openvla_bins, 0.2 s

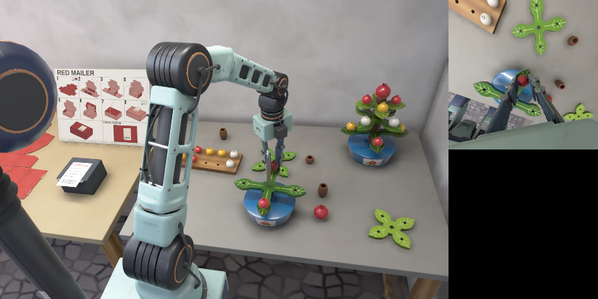R 153 40 1094, 11 76 65, 88 -38 30, 27. Base. Camera 890, -10 -76 -64

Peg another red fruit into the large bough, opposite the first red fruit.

128 131 130 128 128 128 37 128 128 128
